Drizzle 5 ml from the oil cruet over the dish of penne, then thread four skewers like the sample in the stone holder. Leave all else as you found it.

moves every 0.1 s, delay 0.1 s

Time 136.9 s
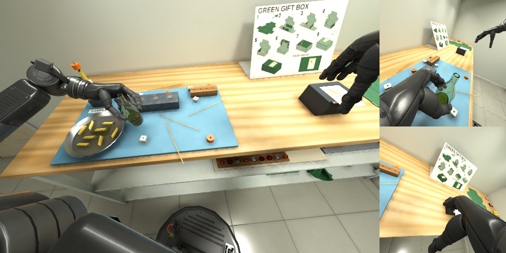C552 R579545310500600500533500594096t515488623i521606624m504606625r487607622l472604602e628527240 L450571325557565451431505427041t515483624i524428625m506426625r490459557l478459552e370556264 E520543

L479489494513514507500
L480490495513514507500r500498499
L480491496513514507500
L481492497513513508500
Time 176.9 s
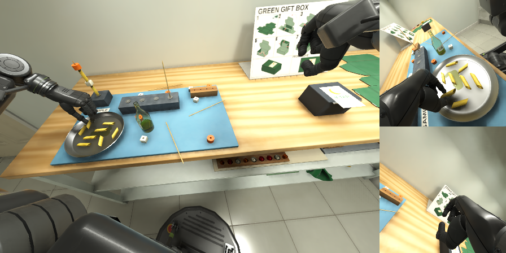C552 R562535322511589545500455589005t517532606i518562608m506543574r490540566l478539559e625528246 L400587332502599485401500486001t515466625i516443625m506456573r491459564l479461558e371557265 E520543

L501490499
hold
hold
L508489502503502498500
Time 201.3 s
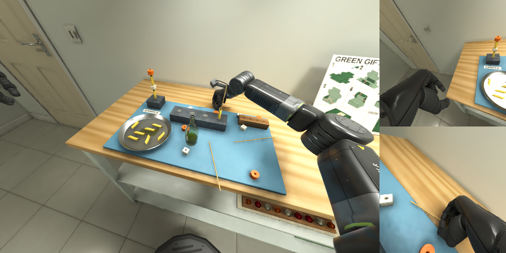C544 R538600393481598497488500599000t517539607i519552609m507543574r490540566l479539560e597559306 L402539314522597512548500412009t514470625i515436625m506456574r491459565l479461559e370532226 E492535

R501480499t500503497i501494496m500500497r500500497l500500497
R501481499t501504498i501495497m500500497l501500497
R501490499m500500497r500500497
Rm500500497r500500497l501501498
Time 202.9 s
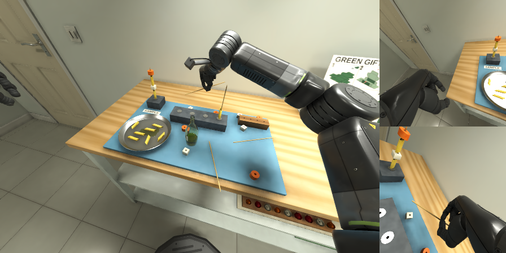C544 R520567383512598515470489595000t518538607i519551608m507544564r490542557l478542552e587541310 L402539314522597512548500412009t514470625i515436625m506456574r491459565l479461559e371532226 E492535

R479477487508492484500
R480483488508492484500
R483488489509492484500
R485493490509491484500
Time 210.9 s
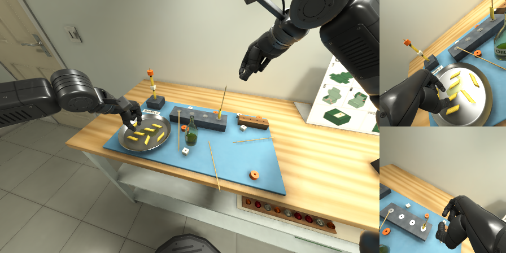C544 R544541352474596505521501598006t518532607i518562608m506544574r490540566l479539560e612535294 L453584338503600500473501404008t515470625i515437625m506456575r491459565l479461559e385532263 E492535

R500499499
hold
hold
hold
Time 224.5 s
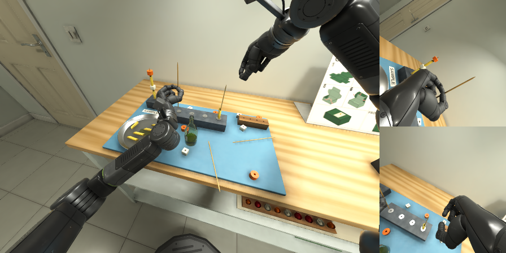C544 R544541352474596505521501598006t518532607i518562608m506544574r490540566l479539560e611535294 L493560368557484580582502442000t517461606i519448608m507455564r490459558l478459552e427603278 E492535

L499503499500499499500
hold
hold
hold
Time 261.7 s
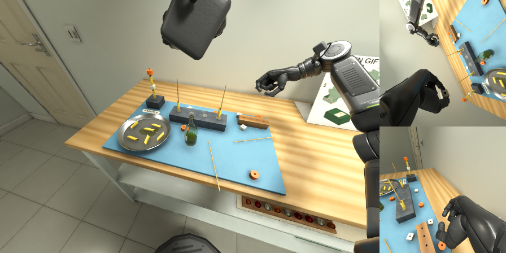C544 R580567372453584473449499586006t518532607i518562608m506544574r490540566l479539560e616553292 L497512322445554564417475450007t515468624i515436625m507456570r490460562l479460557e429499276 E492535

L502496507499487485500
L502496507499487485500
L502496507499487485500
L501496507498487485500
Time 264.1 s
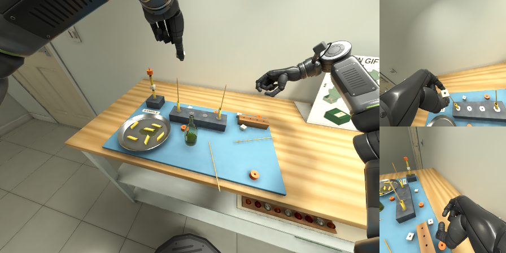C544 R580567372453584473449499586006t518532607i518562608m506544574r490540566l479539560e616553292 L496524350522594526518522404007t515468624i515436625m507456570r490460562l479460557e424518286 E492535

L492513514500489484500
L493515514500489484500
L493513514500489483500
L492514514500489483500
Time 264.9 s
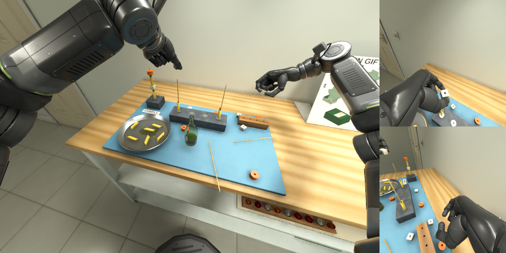C544 R580567372453584473449499586006t518532607i518562608m506544574r490540566l479539560e616553292 L492537364553576538554504416006t515468624i515436625m507456570r490459562l479460556e417535290 E492535

L497518505500496494500
L498512501500498497500
hold
L499499499
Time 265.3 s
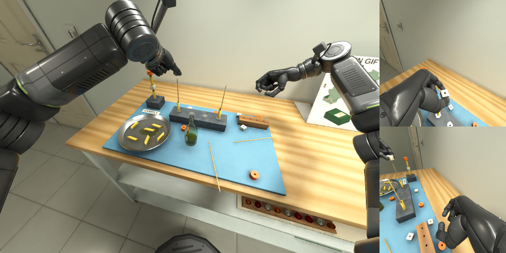C544 R580567372453584473449499586006t518532607i518562608m506544574r490540566l479539560e616553292 L491543366557571541559499419006t515468624i515436625m507456570r490459562l479460556e415541291 E492535

L499499499
hold
L499501498500500499500
L499504498501500498500e497502499
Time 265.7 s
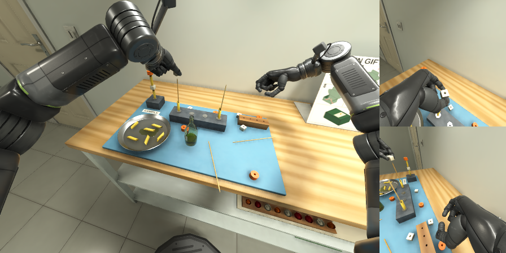C544 R580567372453584473449499586006t518532607i518562608m506544574r490540566l479539560e616553292 L491543366557571541559499419006t515468624i515436625m507456570r490459562l479460556e415542291 E492535

L499507498502500497500
L499509498
L500513499
L500520499
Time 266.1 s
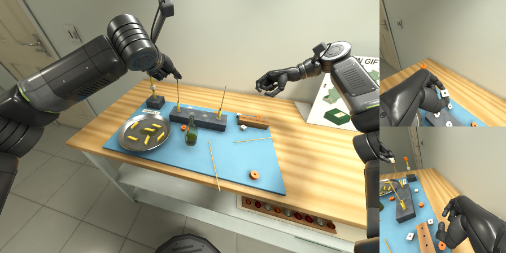C544 R580567372453584473449499586006t518532607i518562608m506544574r490540566l479539560e616553292 L491547366559569542559499419006t515468624i515436625m507456570r490459562l479460556e413544290 E492535

L499525499
L499529498
L499530499e495516498
L499531498e496516498
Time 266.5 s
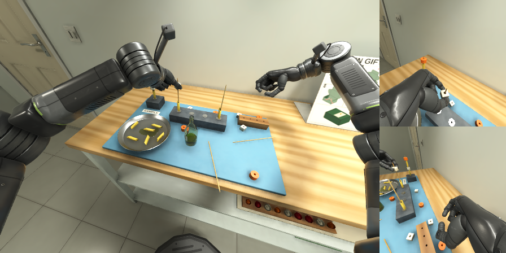C544 R580567372453584473449499586006t518532607i518562608m506544574r490540566l479539560e616553292 L491558366559569542559499419006t515468624i515436625m507456570r490459562l479460556e412550290 E492535

L499529498e496516498
L500526498e498516499
L499518499e499511499
L499508499
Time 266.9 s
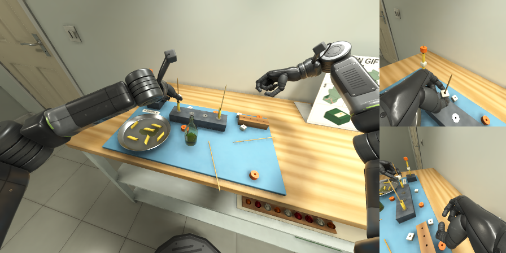C544 R580567371453584473449499586006t518532607i518562608m506544574r490540566l479539560e616553292 L492570366559569542559499419006t515468624i515436625m507456570r490459562l479460556e410556289 E492535

hold
hold
hold
hold
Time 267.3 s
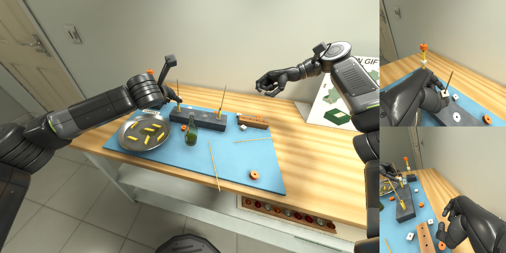C544 R580567372453584473449499586006t518532607i518562608m506544574r490540566l479539560e616553292 L491571366559569542559499419006t515468624i515436625m507456570r490459562l479460556e410558289 E492535

hold
hold
hold
L499498499t501497499
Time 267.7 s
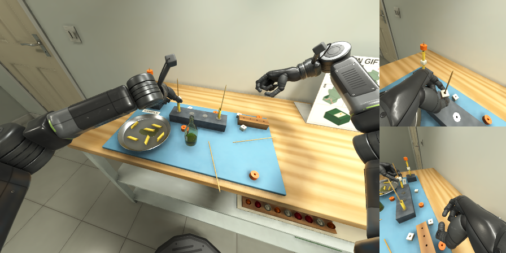C544 R580567372453584473449499586006t518532607i518562608m506544574r490540566l479539560e616553292 L492571366559569542559499419006t515468624i515436625m507456570r490459562l479460556e410558289 E492535

L498498498t500499500i500501500
L498497498t500501500i500499500
L497497498
L496494497t500502500i500498500
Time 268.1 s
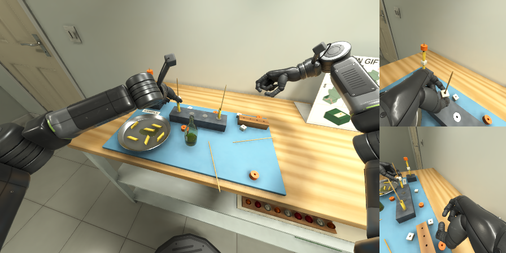C544 R580567372453584473449499586006t518532607i518562608m506544574r490540566l479539560e616553292 L491571366559569542559499419008t515469624i515435625m507456570r490459562l479460556e410558289 E492535

L493492494t500502500i500497500
L486486489500502501500t500503500i500497500
L480484486500503503500t500505500m500500502r500500502l500500502
L480491487499507506500
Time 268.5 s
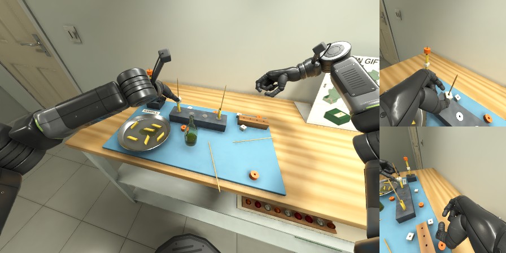C544 R580567372453584473449499586006t518532607i518562608m506544574r490540566l479539560e616553292 L487567363559570541558500418012t515471624i515432625m507456570r490459562l479460556e407556287 E492535

L484502489498511510500m500501503r500501503
L486508490498514512500m500500502r500500502l500500501e487493491
L487509490498514513500m500500502r500500502l500500501e487493491
L487509490498514513500e488494491
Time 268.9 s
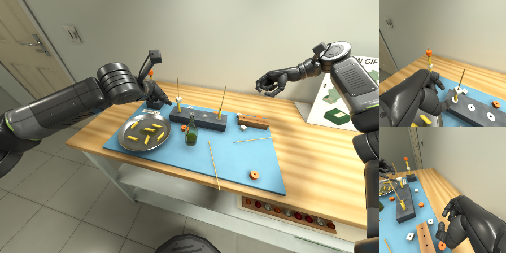C544 R580567372453584473449499586006t518532607i518562608m506544574r490540566l479539560e616553292 L481568358554579530544505410015t515475624i515431625m507457573r490460565l478460558e400553283 E492535

L487509490498514513500m499500501l500501501
L487508491498514512500
L487509490498514513500m500500501
L487509491498514513500
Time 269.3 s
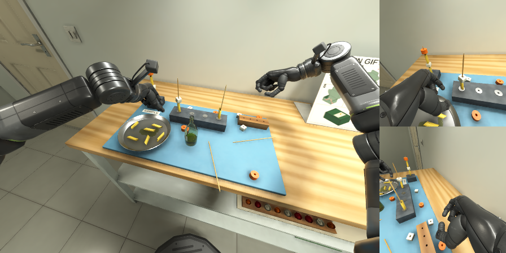C544 R580567372453584473449499586006t518532607i518562608m506544574r490540566l479539560e616553292 L475573354543588518523508403015t515475624i515431625m506457574r490459566l478461559e396551279 E492535

L488509490498514513500
L488509490498513512500
L487509490498513512500
L487509490498514513500
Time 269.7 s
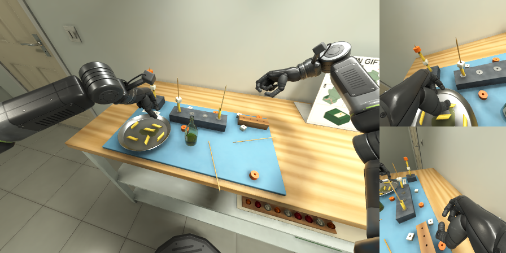C544 R580567372453584473449499586006t518532607i518562608m506544574r490540566l479539560e616553292 L470577350529596508503508400015t515475624i515431625m507457574r490459566l478461559e393550277 E492535

L488509490498514513500
L488509490498513512500
L489509491498512511500
L491507492499509509500
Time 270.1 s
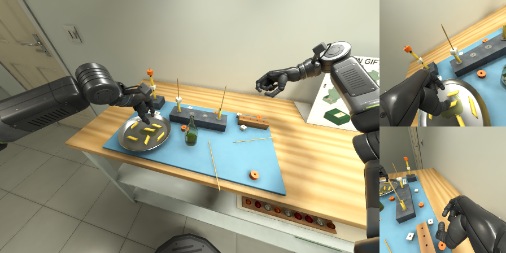C544 R580567372453584473449499586006t518532607i518562608m506544574r490540566l479539560e616553292 L464582346512599501482503402015t515475624i515431625m507457574r490459566l478461559e391549275 E492535

L493505494499507506500
L496502496499504503500
hold
hold
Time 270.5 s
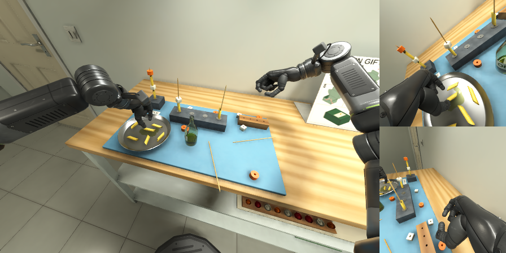C544 R580567372453584473449499586006t518532607i518562608m506544574r490540566l479539560e616553292 L462584344504600499473500404015t515475624i515431625m507457574r490459566l478461559e390549274 E492535

hold
L499505499t500495500i499504500e500499500
L499512499501499500500
L499517499i500504500
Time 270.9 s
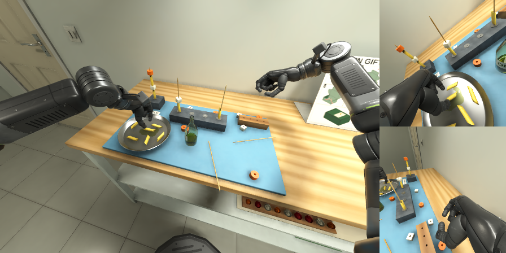C544 R580567372453584473449499586006t518532607i518562608m506544574r490540566l479539560e616553292 L462585344504600499474500404012t515472624i515433625m507457574r490459566l478461559e390549274 E492535

L500518498t501495499i501505499l501500500
L500516498t501486496i502514496m500500498r500500498l501500498
L500513498t500498499i500503499m500499500r500500501l501500500
L499507499500500501500t501493498i501507498m500500498r500500499l500500499
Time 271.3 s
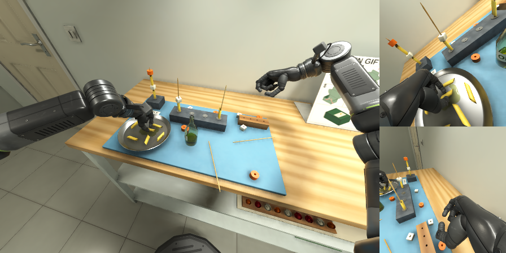C544 R580567372453584473449499586006t518532607i518562608m506544574r490540566l479539560e616553292 L462593344504600499474500403000t516462622i516443623m507457573r490460565l479461558e390552274 E492535

Lt500509503i499492503m500500501r500500501l500500501
Lt500508502i499493502l500500501
Lt499509502i498492502
Lt499508501i499493501
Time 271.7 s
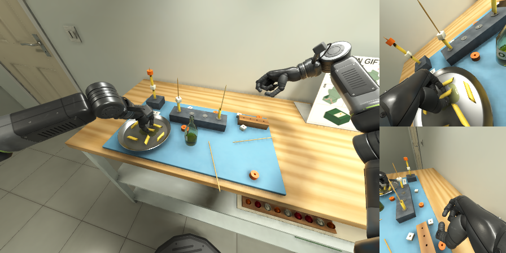C544 R580567372453584473449499586006t518532607i518562608m506544574r490540566l479539560e616553292 L462594344503600499474500403005t516468624i516438625m507457574r490460566l479461559e390553274 E492535

Lt499496501i500502501
Lt500494500
Li501505500
Lt500492499i501508499
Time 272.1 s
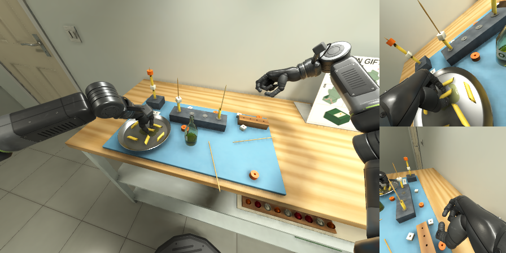C544 R580567372453584473449499586006t518532607i518562608m506544574r490540566l479539560e616553292 L462593344503600500474500403004t515466625i515438626m507457574r490460566l479461559e390553274 E492535

hold
Lt500498500
Lt500500499i500503499
Lm500500499r500500499l500500499
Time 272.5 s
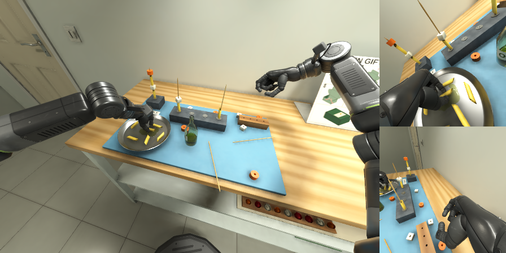C544 R580567372453584473449499586006t518532607i518562608m506544574r490540566l479539560e616553292 L462593344503600500474501403000t515463625i516441626m507457574r490460566l479461559e390553274 E492535

L499502498
Lt500498500m500500498
L499498498l500500499
L499490498r500500499
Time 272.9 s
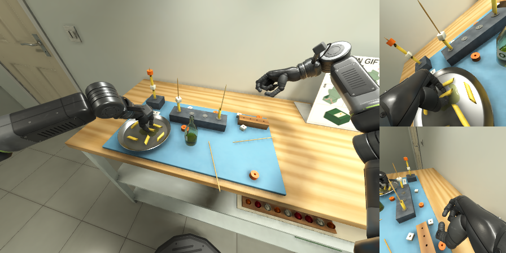C544 R580567372453584473449499586006t518532607i518562608m506544574r490540566l479539560e616553292 L462593344503600500474501403000t515464624i516441626m507456573r490460565l479461558e390553274 E492535

L499482499
L500477499
L500481498i500503499
L499489499
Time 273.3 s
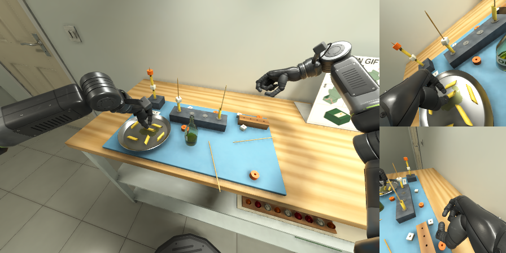C544 R580567372453584473449499586006t518532607i518562608m506544574r490540566l479539560e616553292 L462587344503600499474500403000t515463624i516443625m507457572r491460564l479461558e390550274 E492535

L499497499t500498500i500501500m499500502r500500502l500500502
Lt500495500i500503501
Lm500500502
Lt500504500i500497500
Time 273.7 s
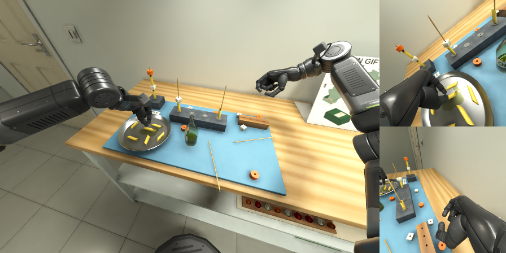C544 R580567372453584473449499586006t518532607i518562608m506544574r490540566l479539560e616553292 L462585344503600499474500403000t515460625i516444626m506457574r491460566l478461559e391549274 E492535

Lt500511500i499489500
Li499490500
Li499495499
hold
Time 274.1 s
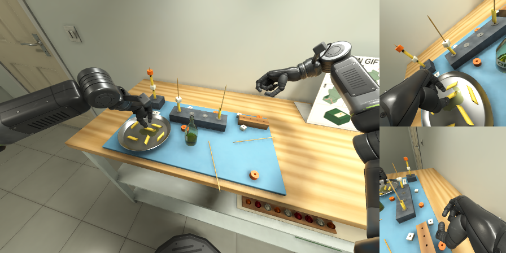C544 R580567372453584473449499586006t518532607i518562608m506544574r490540566l479539560e616553292 L462585344503600499474500403007t515468625i515436626m506457574r490460566l478461560e391549274 E492535

hold
Li500499500
hold
hold
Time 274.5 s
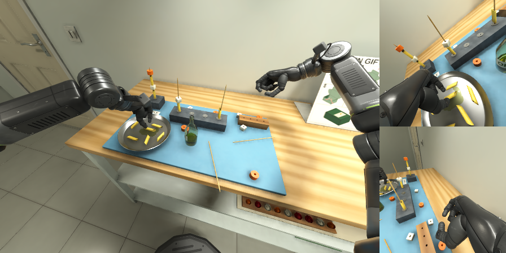C544 R580567372453584473449499586006t518532607i518562608m506544574r490540566l479539560e616553292 L462585344503600499474500403008t515470625i515437625m507457574r490460566l478461560e391549274 E492535

L499508500500502499500
L499517501500504499500
L499521501e499509499
L499517500500502500500e499506499
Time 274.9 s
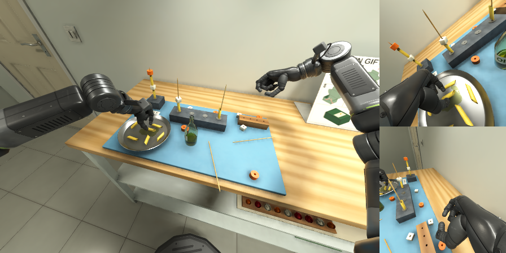C544 R580567372453584473449499586006t518532607i518562608m506544574r490540566l479539560e616553292 L462590344504600499471500404008t515470625i515437625m507457574r490460566l478461560e390551274 E492535

L499510499e499504499
hold
hold
hold
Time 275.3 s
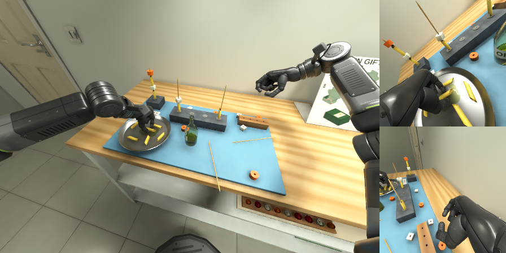C544 R580567372453584473449499586006t518532607i518562608m506544574r490540566l479539560e616554292 L462594345504600499470500405008t515470624i515437625m507457574r490460566l478461560e390553274 E492535

hold
Lt500495500i500504500
hold
Lt500494500
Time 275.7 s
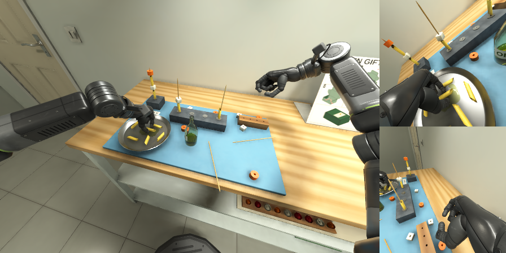C544 R580567372453584473449499586006t518532607i518562608m506544574r490540566l479539560e616554292 L462594345504600499470500405006t515469625i515438625m507457574r490460566l478461560e390553274 E492535

Lt500494499i501505500
Lt500494499
Lt500494499i501505500
Lt500498499i500501499m500500499l501500499
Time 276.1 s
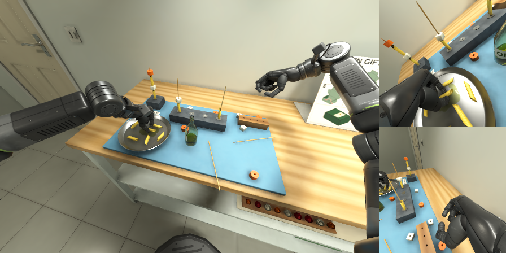C544 R580567372453584473449499586006t518532607i518562608m506544574r490540566l479539560e616554292 L462594345504600499470500405001t515465625i516442626m507457574r490460566l478461560e390553274 E492535

Li500500499r500500499
L499502498500500500500m500500498
Lr500500498l500500499
L499497499
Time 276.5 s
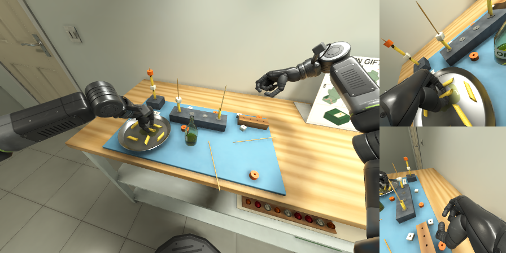C544 R580567372453584473449499586006t518532607i518562608m506544574r490540566l479539560e616554292 L462594345504600499470500405001t515465624i516442625m507456573r491460565l479461559e390553274 E492535

L499490499
L500481499
L500476499
L500480498
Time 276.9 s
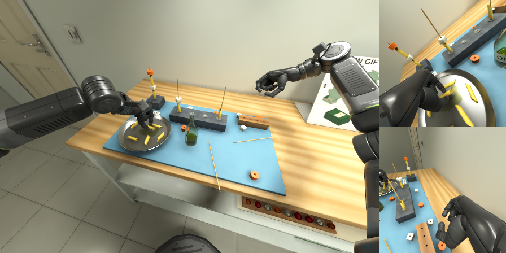C544 R580567372453584473449499586006t518532607i518562608m506544574r490540566l479539560e616553292 L462589345504600499470500405001t515465624i516442625m507456572r491460564l479461558e390551274 E492535

hold
L499497499
hold
hold
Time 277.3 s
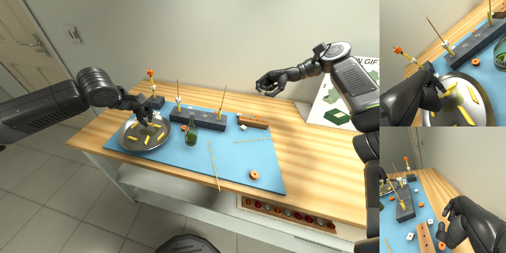C544 R580567372453584473449499586006t518532607i518562608m506544574r490540566l479539560e616553292 L462585345504600499470500405001t515465624i516442625m507456572r491460564l479461558e390549274 E492535

L501495501500499496500
L503489503499498491500
L505484506499497487500
L507481508498497484500
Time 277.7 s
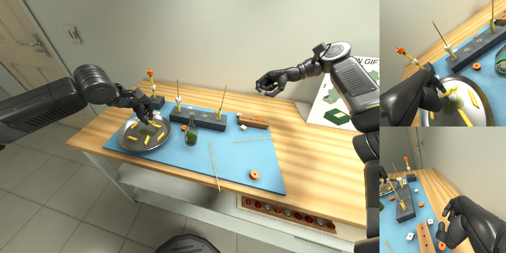C544 R580567372453584473449499586006t518532607i518562608m506544574r490540566l479539560e616553292 L464582346512599498471502404001t515465624i516442625m507456572r491460564l479461558e390550274 E492535

L508480508498496482500
L508479508498496482500e500503500
L508480508498496481500e500503500
L508480508498496481500
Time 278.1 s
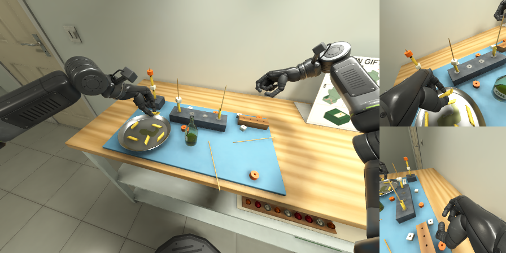C544 R580567372453584473449499586006t518532607i518562608m506544574r490540566l479539560e616554292 L468574350536593497478505403001t515465624i516442625m507456572r491460564l479461558e390552274 E492535

L508481508498496481500
L508481508498496481500
L508482507498496481500
L508481507498496481500
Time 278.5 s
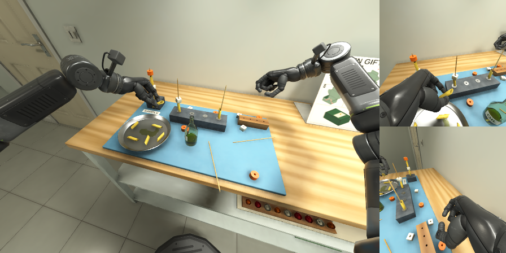C544 R580567372453584473449499586006t518532607i518562608m506544574r490540566l479539560e616554292 L473566353560580497485507401001t515465624i516442625m507456572r491460564l479461558e390554274 E492535

L508482507498496481500
L508482507498496482500
L509483507497496482500
L509482507498496481500
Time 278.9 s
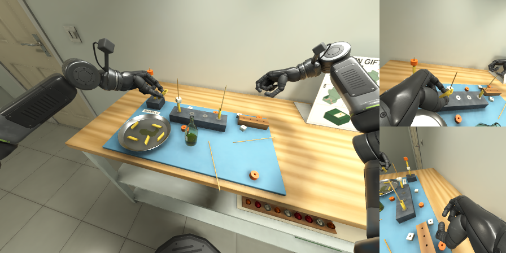C544 R580567372453584473449499586006t518532607i518562608m506544574r490540566l479539560e616553292 L477558357579561499493507401001t515465624i516442625m507456572r491460564l479461558e391559275 E492535

L509483507498496481500
L508482507498496482500e504507503
L509482507498496482500
L510482507498496481500
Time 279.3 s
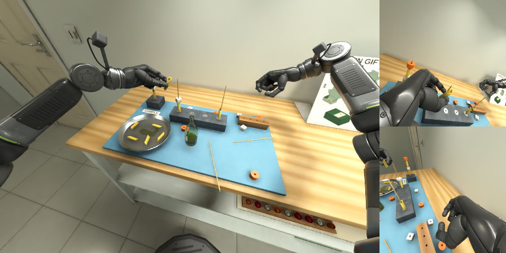C544 R580567372453584473449499586006t518532607i518562608m506544574r490540566l479539560e616553292 L482550361593538502500505400001t515465624i516442625m507456572r491460564l479461558e393562276 E492535

L511482507498496481500
L510481507498496482500
L510481507498496482500
L509484507498496484500
